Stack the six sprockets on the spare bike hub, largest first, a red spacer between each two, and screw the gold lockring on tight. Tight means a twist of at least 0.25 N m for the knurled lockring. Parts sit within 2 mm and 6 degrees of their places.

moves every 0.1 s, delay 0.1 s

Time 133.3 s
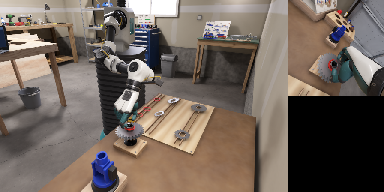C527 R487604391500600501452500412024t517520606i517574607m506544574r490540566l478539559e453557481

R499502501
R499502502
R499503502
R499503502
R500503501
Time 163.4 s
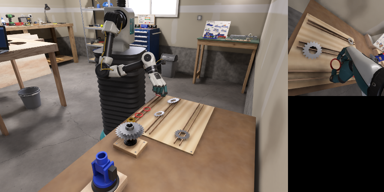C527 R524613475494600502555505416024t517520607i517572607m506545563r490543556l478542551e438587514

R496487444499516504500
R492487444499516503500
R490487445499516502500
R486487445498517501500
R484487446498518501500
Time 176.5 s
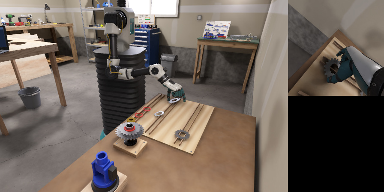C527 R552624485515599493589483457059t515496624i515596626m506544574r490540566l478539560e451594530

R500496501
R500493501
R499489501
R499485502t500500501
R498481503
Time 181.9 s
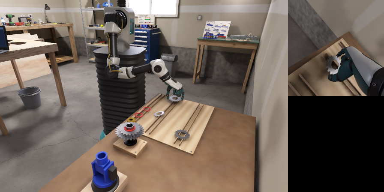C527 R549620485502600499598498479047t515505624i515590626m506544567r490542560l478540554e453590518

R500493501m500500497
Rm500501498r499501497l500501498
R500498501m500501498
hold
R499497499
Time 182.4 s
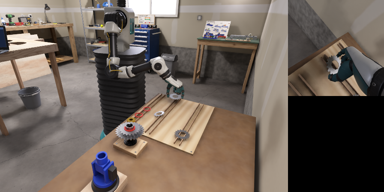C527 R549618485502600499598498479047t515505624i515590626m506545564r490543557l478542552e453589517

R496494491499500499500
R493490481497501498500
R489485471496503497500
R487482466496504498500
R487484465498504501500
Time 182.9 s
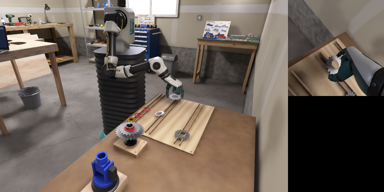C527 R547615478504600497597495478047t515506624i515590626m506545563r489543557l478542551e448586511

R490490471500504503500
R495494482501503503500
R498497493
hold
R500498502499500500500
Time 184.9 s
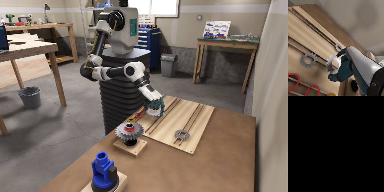C527 R513611430500600495586497449047t515506624i515590626m506545563r489543556l478542551e426578487

hold
hold
hold
hold
Rt499509500i501491500m500500499r500500499
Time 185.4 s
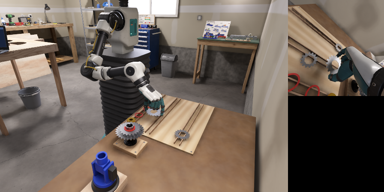C527 R514611430500600495586497449047t515506624i515590626m506545563r489543556l478542551e427578487

hold
hold
R494496493497501499500
R488494485494501497500
R483491479489502495500
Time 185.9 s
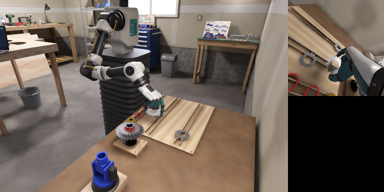C527 R512610428501600493586496449047t514506624i516590626m506545562r490543556l478542551e426577487

R481488478486503493500
R479484474485504493500
R476482470487504493500t502509500
R474480464490505496500
R472480460495506499500
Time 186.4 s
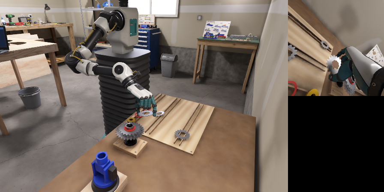C527 R501603413510595470581475447047t515506624i516590626m506545562r490543556l478542551e407558479

R474483460502506504500
R477488463508506507500
R482492469510506509500
R486497475510505508500
R489502482509503507500
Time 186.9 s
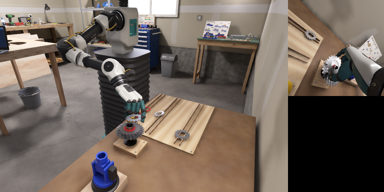C527 R491599397499598478577486438047t515506624i516590626m506545562r490543556l478542551e407545471

R491504486507501505500
R494503492
hold
hold
hold
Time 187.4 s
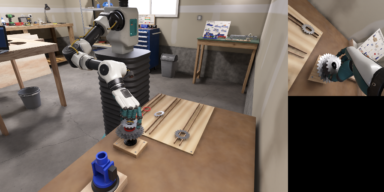C527 R487601392494599486577496436047t515506624i516590626m506545562r490543556l478542551e414551470

hold
hold
R501501501499501502500
R501503502499501504500
R501504502
R501503502
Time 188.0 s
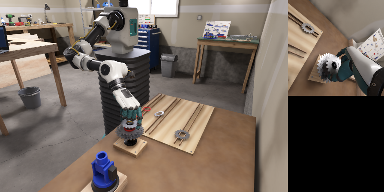C527 R488601392492599485576497435047t515506624i516590626m506545562r490543556l478542551e416554471

R500503501
hold
hold
R499498500
hold
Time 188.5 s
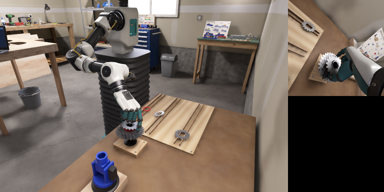C527 R487603392490598485576498435047t515506624i516590626m506545562r490543556l478542551e417556472

R499499500
R499499500503500498500
R499499500506500495500
R499498500507500493500
R499499500507500493500
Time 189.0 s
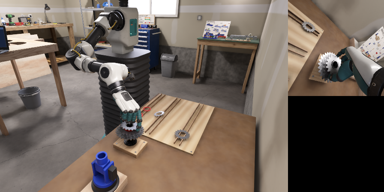C527 R487604391493599489576498435047t515506624i516590626m506545562r490543556l478542551e417555471

R500500501
R500500501
Rt500504500i500494500m500500501
R500499502500500500500t500502500i500496500m500500502r500499501l501500501
Rt500498500i499501500m500499504r500499503l501499503
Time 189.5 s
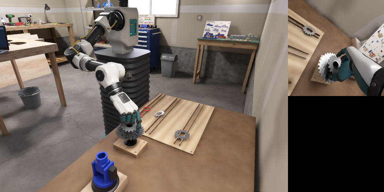C527 R487604391499600495576498435044t515508624i516589625m506545563r490543556l478542551e416553470

Rm500499506r500498505l501498505
Rm500499506r500499506l500498505
Rt500501500i500497500m500500505
Rt501506500i501492500m500500502r500500501l500500501
R500499501t500505500i500494500
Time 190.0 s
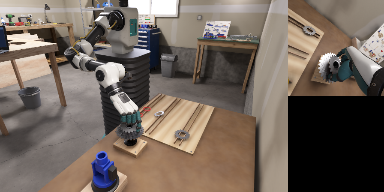C527 R487604391499600495576498435045t515507624i515590625m506544570r490541563l478539557e416553470

Rt500498501i500499501m500500501r500499501l501500501
Rt500492500i500505500m500500503r500499503
Rt500490500i500507500l500500502
Rt500490499i500507499r500500502l500500502
Rt500492500i500504500m500500501
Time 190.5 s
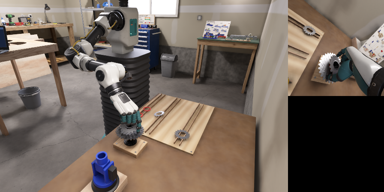C527 R487604391499600495576498435051t515502625i515593626m506544573r490540565l479539558e416553470

Rt500497500i500501500r500500501
Rt500501500i500499500
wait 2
R500497501
R500496501
R500494502
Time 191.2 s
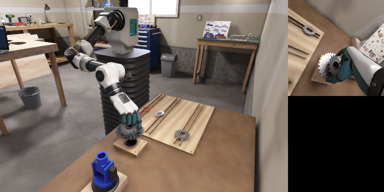C527 R487604391499600495576498435058t515497624i515596625m506544574r490540566l479539560e416553470

R500491502
R500486502
R500482502
R500481501
R500483501
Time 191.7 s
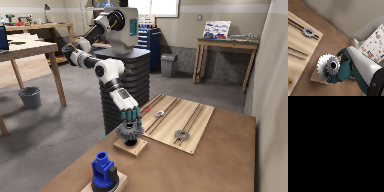C527 R487599391499600495576498435058t515497624i515596625m506544574r490540566l479539560e414549469

R500487501
hold
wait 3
Rt500499500i500502500
Rt500496500i500505500
Rt500493499i500507499
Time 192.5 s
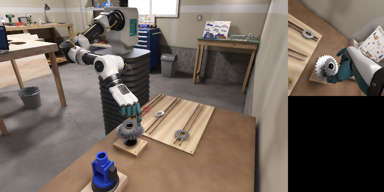C527 R487596391499600495576498435059t515497624i515597625m506544574r490540566l479539560e413545467

Rt500492499i500507499
hold
hold
hold
hold
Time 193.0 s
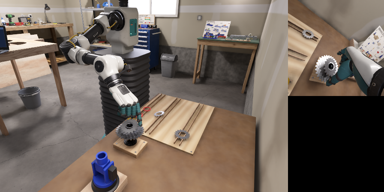C527 R487596391499600495576498435071t515488623i515604624m506544574r490540566l479539560e413545467

hold
R502503505501497500500t500514501i500491501
R505509508503494500500t500516500i500488501
R506513510504492499500t500514498i500489500
R506513508503492499500t500510493
R504512507502494500500t501511486i500493489
R502510505t501511485i501488482
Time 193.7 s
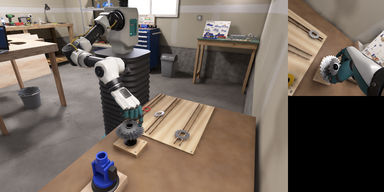C527 R489600394500600499582500442047t515505622i515590625m506544574r490540566l479539560e416549468

R501506504500499500500t501511489i501489484
R501503504t499502498i500499502
R502501503t497503501i500501511m500500498r500500498l500500498
R502502503t497503501i500499510m500500497r500500497l501500497
R502502504t500504499i501494501m500500497
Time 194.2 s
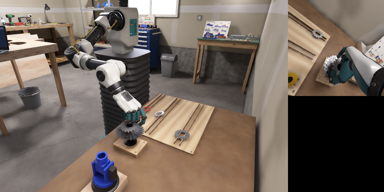C527 R490604396500600500583500445033t516515609i515584617m506544574r490540566l478539559e417552469

R502501505i500496498m500500497r500500497l501501497
Rm500500497r500500497
Rt500501499i500500499m500500497l500500498
Rt500499498i500501492m500500505r500500504l500499504
Rt501503498i501495489
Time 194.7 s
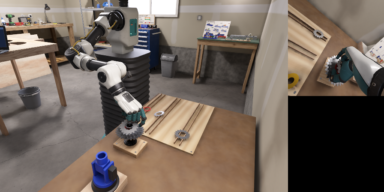C527 R491605397500600500583500445027t516520608i515579618m506544569r490540561l479540555e417553470

Ri501494491
Ri501492496
Ri501494499
Rt500501500i501495500
Rt499497500i500499500
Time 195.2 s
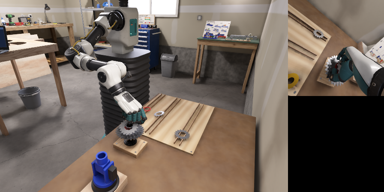C527 R491605397500600500583500445020t517522606i517570608m506544575r490540566l479539559e417553470

Rt499501499i500497499m500500499r500500499l500500499
Rt500504499i500495498m500500497r500500497l500500497
Rl501500497
Ri501496499m500500497r500500497l501501497
R500495502t501501501i500498501
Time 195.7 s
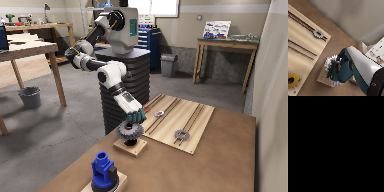C527 R491605397500600500583500445014t516525606i518565606m506544572r490540563l479539557e417553470

R500488502t501494510i498508511m500499500r500500501l500500501
R499481499499500501500t500480518i497524519m500500502r500500502
R495477492496500502500t500472516i498528516m500500504r500501503
R491477486494500504500t499479509r500500502l500500502
R489481485493500504500t499490502i500511501r500500502
